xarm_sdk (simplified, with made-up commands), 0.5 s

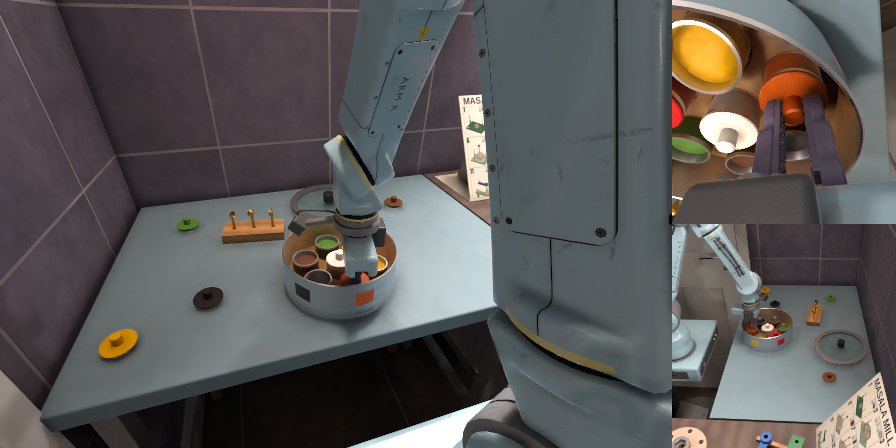R 385 48 61, 0 -1 -100, -98 22 0, 14. Camera 17 188 402, 81 -24 -53, -28 -96 0
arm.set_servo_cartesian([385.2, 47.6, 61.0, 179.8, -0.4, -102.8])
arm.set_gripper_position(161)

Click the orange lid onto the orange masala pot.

arm.set_servo_cartesian([385.4, 47.7, 46.4, 179.8, -0.4, -102.8])
arm.set_gripper_position(0)
